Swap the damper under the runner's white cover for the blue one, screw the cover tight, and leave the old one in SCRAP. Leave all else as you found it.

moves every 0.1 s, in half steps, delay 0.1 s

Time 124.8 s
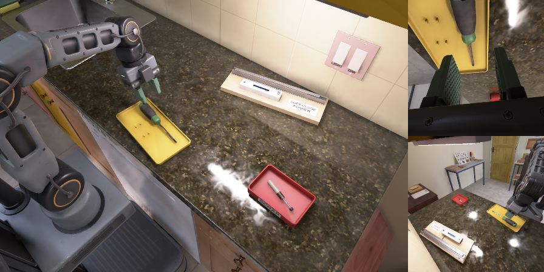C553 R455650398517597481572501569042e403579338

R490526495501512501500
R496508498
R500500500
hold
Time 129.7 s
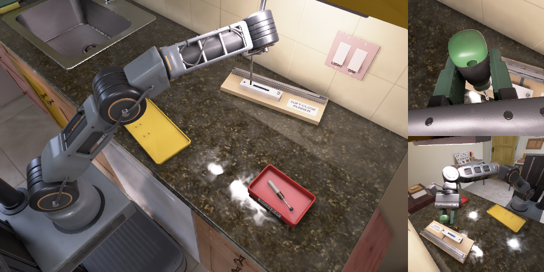C553 R536622427508559580600498491031e453605356

R598486436541514498500
R584494435537512496500
R557504449526510499500
R531518469514506498500
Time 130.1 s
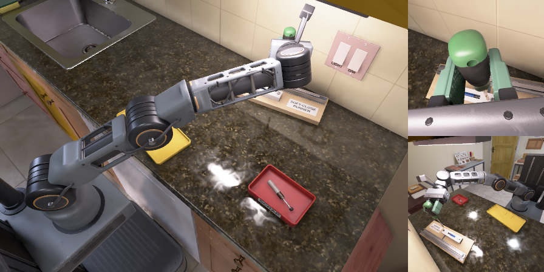C553 R556619413517535592598500481031e466620349

R513512488
hold
hold
hold
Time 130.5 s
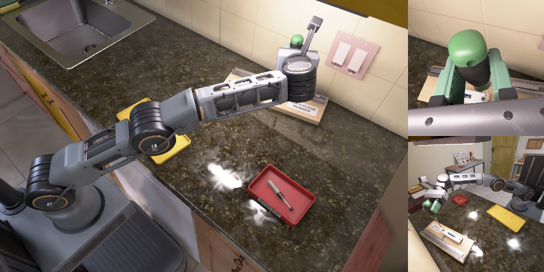C553 R559621411519531593598500480031e468622347

hold
hold
R491506508
R485514513
R487518512
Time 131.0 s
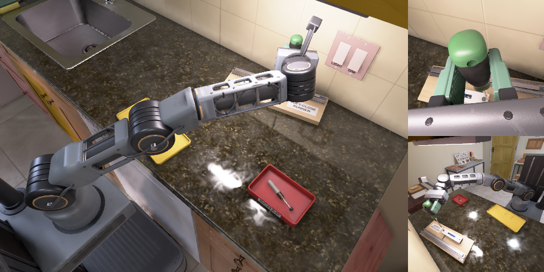C553 R558622411519531593598501480031e467620347

R494518505
R499516501
R500512500
R500508500
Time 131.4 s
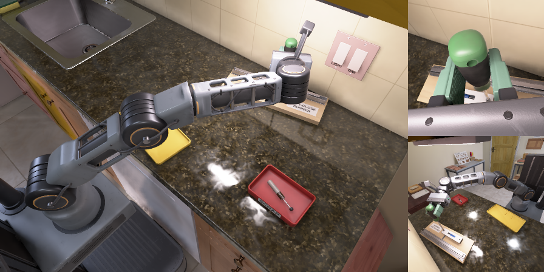C553 R557626413519531593598500480031e464616348

hold
hold
R501506501499506501500
R503506500500514503500
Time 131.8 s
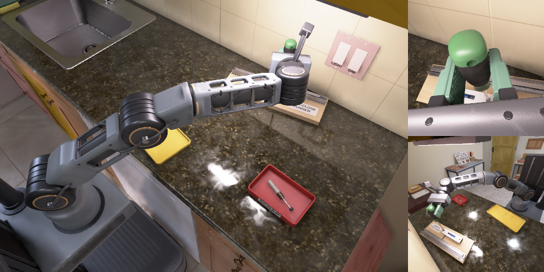C553 R557626413520530593598500479031e463615348

R504508502500532500500
R504508502500552500500
R506510500499564501500
R507510499500568503500
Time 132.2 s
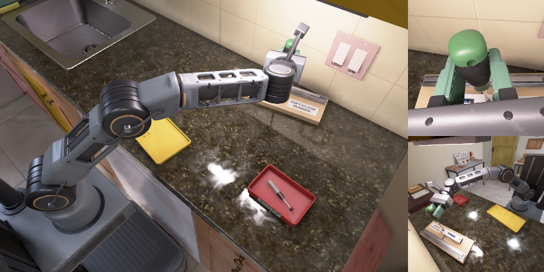C553 R557626413547529583587500451031e451600349

R506510497501570504500
R504510496501572504500
R503510497501572504500
R502510496501572504500
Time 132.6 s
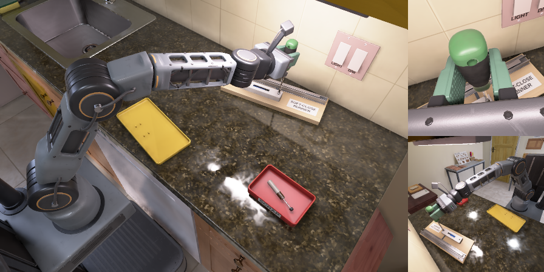C553 R558627412579530554556500417031e443595352

R500510494503572503500
R499510496503570503500
R499510496503570503500
R499508496504568502500
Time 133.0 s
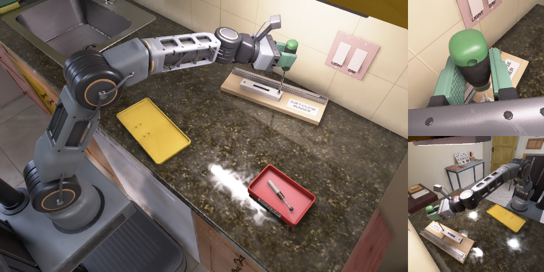C553 R558626411595530499499500400031e443600365

R497508497503562500500
R499506499503552500500
R500506500503530500500
hold
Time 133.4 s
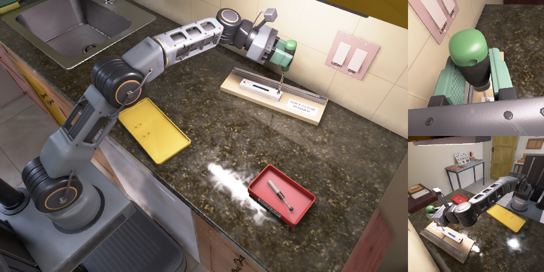C553 R558626410587530460458500409031e450615376

hold
hold
R501498501501492501500
R503492500501482501500
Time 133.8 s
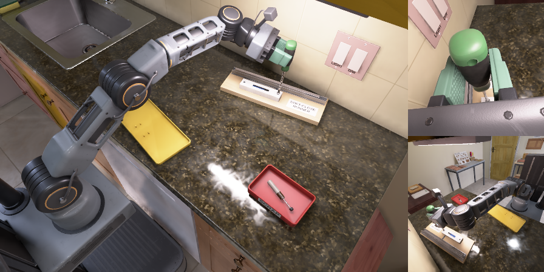C553 R558626410586530459457500410031e450615376

R503488503503460500500
R501488504501440499500
R500492503500422497500
R500498506500408497500
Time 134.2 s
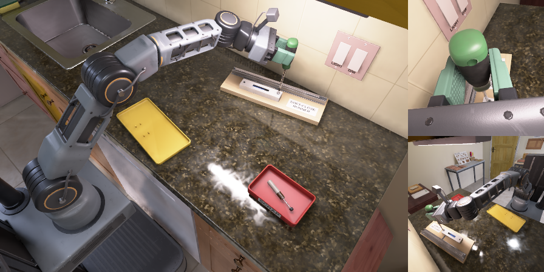C553 R558625410594530485484501401031e444602367

R497500508499404499500
R494500508499404499500
R497502508497402500500
R498500507497404500500
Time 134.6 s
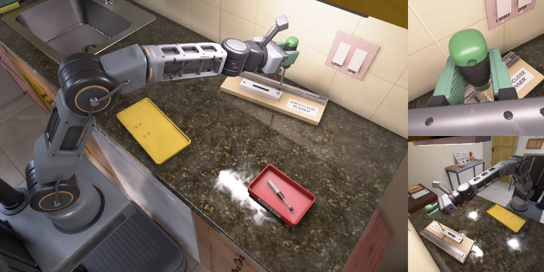C553 R558625413577529557559501420031e444595351

R498502504496412501500
R497502503499424501500
R496506501500446500500
R497508500501466499500
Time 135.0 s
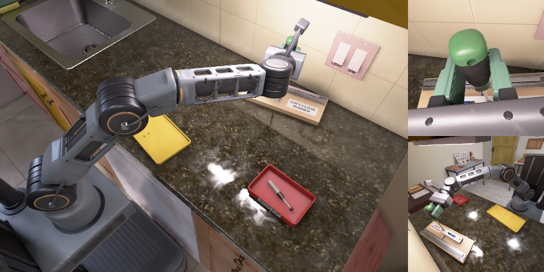C553 R557625414534531589593501464031e458607348

R497508500501486499500
R501512499500506500500
R503508500500528500500
R506508500500548500500
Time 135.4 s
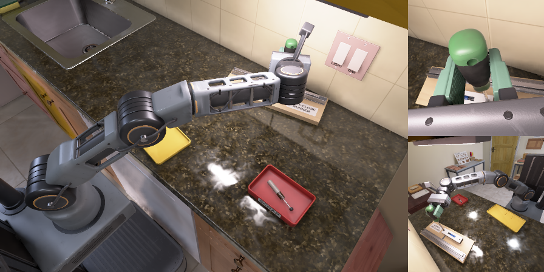C553 R557626413523530593597501475031e463613348

R506508500499560501500
R506508497500568503500
R507508496501572504500
R506508495501572504500
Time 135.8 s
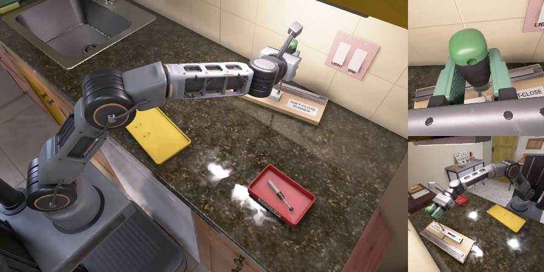C553 R558627413560530574578500437031e448598349

R504508496501570504500
R503508495503570503500
R500508494503572503500
R500508494501572501500
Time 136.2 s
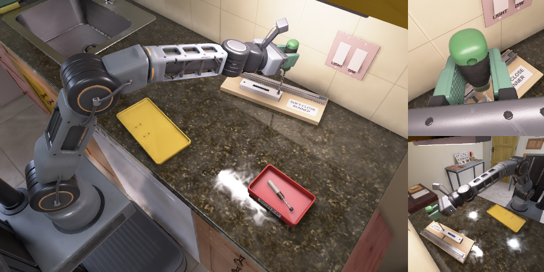C553 R559627411589530533535500406031e441595356

R500508494503570503500
R500506494504570502500
R499506496503564500500
R499504499503554500500
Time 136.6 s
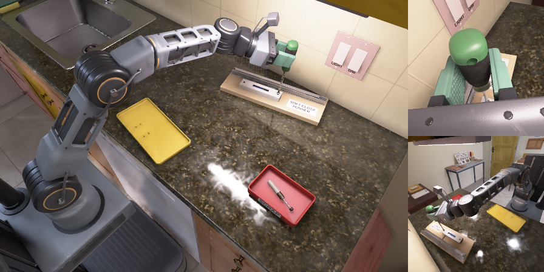C553 R558627410593530477476500403031e446607371

R499498499
R500492503503498500500
R501488504503468497500
R503488506501444499500
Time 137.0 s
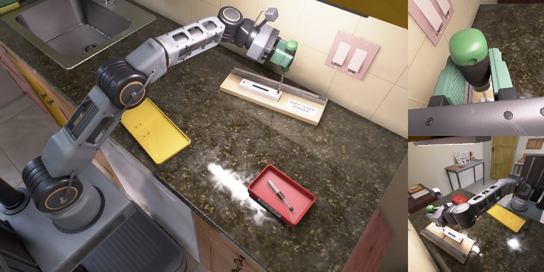C553 R558626409588531463461500408031e449612374

R501492504501424499500
R500496506500410497500
R497498508500404497500
R497500508499402499500
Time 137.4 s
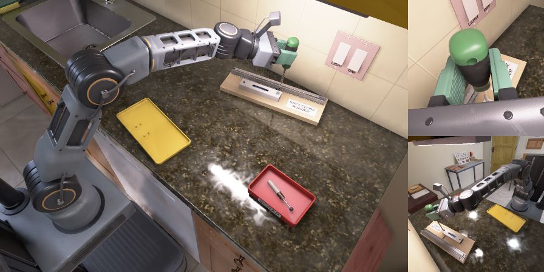C553 R558625411593529522523501403031e440594356

R497502508497402500500
R498498507497404500500
R497502505497412500500
R497502503499422501500
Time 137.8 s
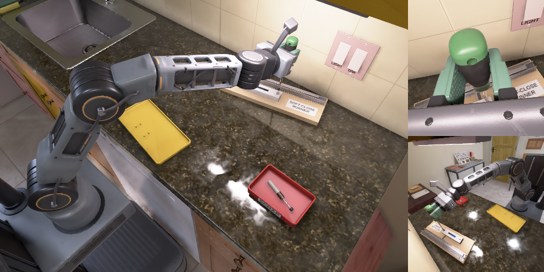C553 R558625413561530573577501436031e447598350

R496504501500440500500
R497508500499460499500
R499508499
R501510499500502500500
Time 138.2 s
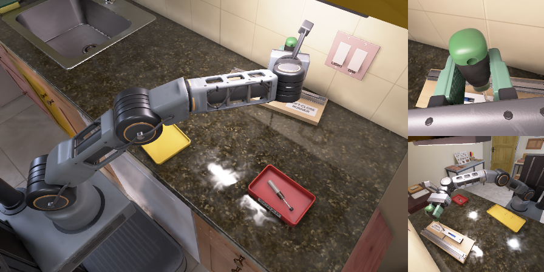C553 R557626414522531592597501476031e463614348

R501508499500524500500
R504506499500544500500
R506508497500558500500
R506508497500566503500
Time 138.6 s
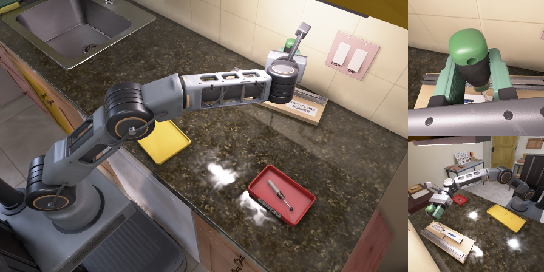C553 R557627413537530588592501461031e457606348

R506508497500570503500
R507508496500572503500
R504508496501572504500
R503508495501572504500
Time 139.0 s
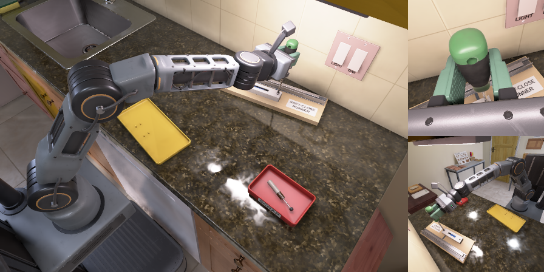C553 R558627412576530558561500420031e444595352

R500508494503572503500
R499508493503570500500
R500508494503570503500
R500506494503570503500
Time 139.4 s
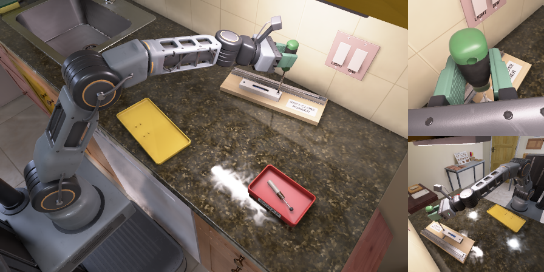C553 R558627410595529504504500400031e442599363

R499506499504564502500
R499504499503556500500
R500504500504538499500
R500504500504516499500
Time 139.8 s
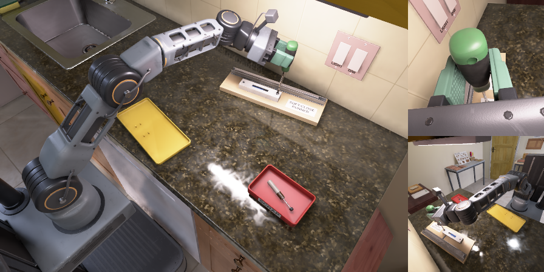C553 R558627409587530462460499408031e450614375

hold
hold
hold
R503498503503492500500
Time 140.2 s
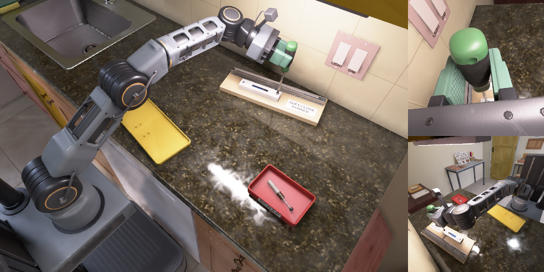C553 R558627409586530459457500410031e450615375

R501492501503482500500
R503488503503460497500
R503488506501440499500
R503492506500422500500
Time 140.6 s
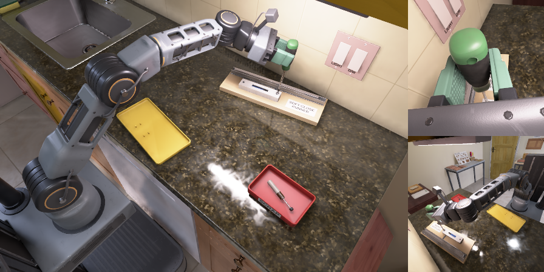C553 R558625410593530479478501403031e446606370

R502496509500408497500
R498498510500404497500
R495500510499402499500
R497500511497402500500
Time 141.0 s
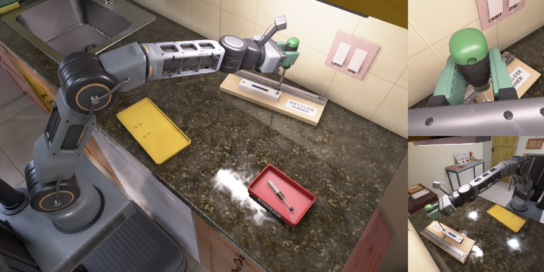C553 R558625412586529542544501410031e440594355

R498500510497404500500
R495502507499414501500
R496502504500424500500
R496504501499444499500
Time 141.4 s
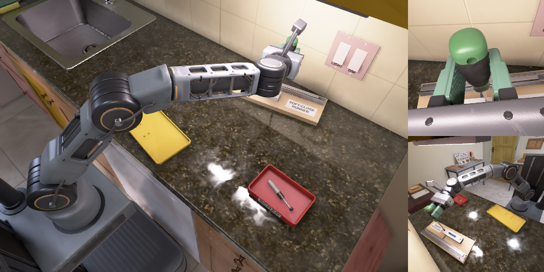C553 R557625414534530589593501464031e458607348

R497508500499466499500
R497508500
R503510500500504500500
R504508499500528500500
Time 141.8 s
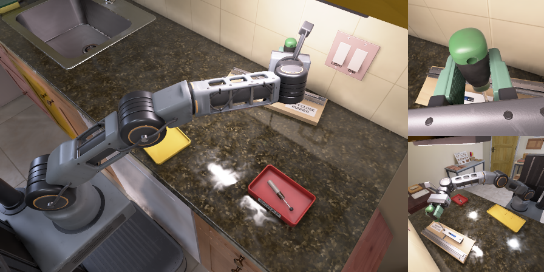C553 R557627414522530593597501476031e463614348

R504508496500550500500
R504508496500562500500
R504508496500568503500
R505508493498570504500
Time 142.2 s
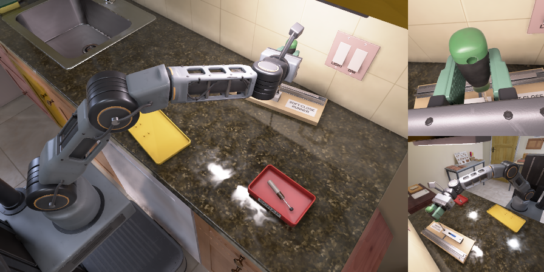C553 R557627413555529578582500443031e452601349

R505508493500570506500
R503508495500572506500
R500508494501572504500
R499508493501572501500
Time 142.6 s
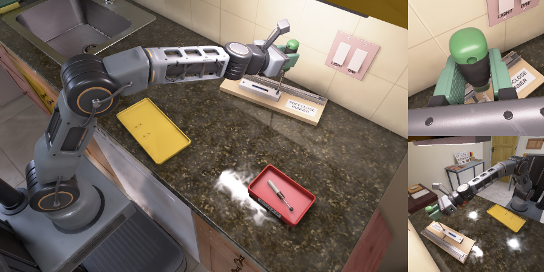C553 R559627412587530539541500409031e441594353

R496508493504570502500
R497508494504570502500
R497506494503570503500
R497506497503562503500
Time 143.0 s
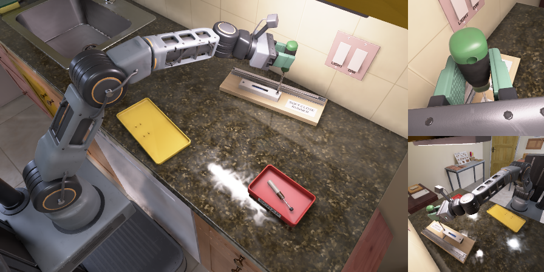C553 R558627409594530482482499402031e444602367

R499504499504552502500
R500498500
R503492500504498499500
R504488502504468499500
